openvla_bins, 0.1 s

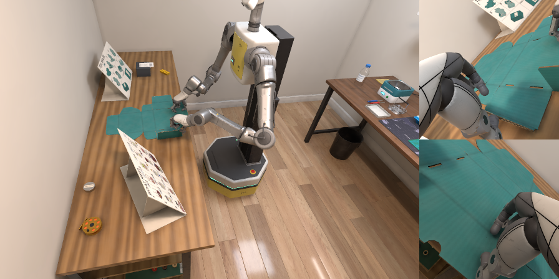R -211 -195 1665, -9 73 67, -91 22 -36, 18, tips 16 28 119, 17 78 122, 7 47 77, -11 44 69. L -194 -65 1410, -34 58 74, 83 55 -5, 21, tips 16 -25 122, 17 -78 124, 6 -47 80, -11 -43 72. Base. Camera 1022, 6 -72 -69

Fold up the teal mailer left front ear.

128 128 128 128 128 128 67 128 128 128 128 128 128 128 128 128 128 128 128 131 131 117 125 132 124 40 128 128 128 128 128 128 128 128 128 128 128 128 128 128 128
